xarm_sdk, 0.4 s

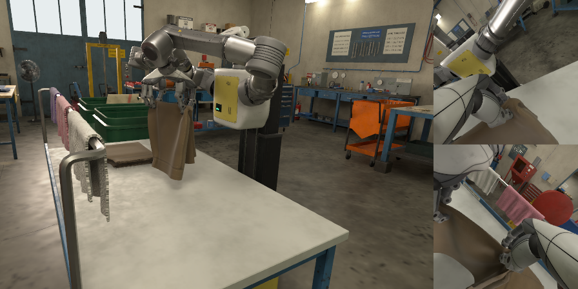R 518 112 1081, -1 0 -100, 96 29 -1, 4, tips 18 44 133, 26 63 135, 6 64 136, -11 59 132. L 466 282 1082, 1 0 -100, 96 29 1, 2, tips 17 -41 134, 27 -58 136, 7 -60 135, -11 -57 131. Base. Camera 880 1209 1236, -49 -83 -26, -86 50 4
right.set_servo_cartesian([518.4, 111.7, 1081.4, -179.6, -0.1, 106.9])
right.set_gripper_position(30)
right.move_thumb(17.5, 43.8, 132.8)
right.move_index(26.0, 63.4, 135.4)
right.move_middle(6.0, 63.8, 135.8)
right.move_ring(-11.0, 58.8, 132.5)
left.set_servo_cartesian([466.4, 282.0, 1082.1, 179.5, 0.2, 106.9])
left.set_gripper_position(13)
left.move_thumb(17.0, -41.3, 134.3)
left.move_index(26.8, -58.5, 136.0)
left.move_middle(7.3, -59.7, 135.3)
left.move_ring(-11.4, -56.5, 130.7)
base.move(0.0, 0.0, 0.0)

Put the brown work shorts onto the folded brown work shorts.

right.set_servo_cartesian([541.0, 107.3, 1093.4, -179.9, -0.3, 115.3])
right.set_gripper_position(0)
right.move_thumb(21.5, 75.7, 115.8)
right.move_index(21.8, 42.3, 126.2)
right.move_middle(5.5, 51.0, 129.7)
right.move_ring(-10.9, 56.6, 131.7)
left.set_servo_cartesian([464.7, 268.4, 1093.7, 179.8, 0.4, 115.2])
left.set_gripper_position(0)
left.move_thumb(22.0, -78.7, 115.1)
left.move_index(20.8, -36.4, 124.9)
left.move_middle(6.3, -48.3, 129.7)
left.move_ring(-11.3, -53.5, 129.2)
base.move(0.0, -0.2, 0.0)
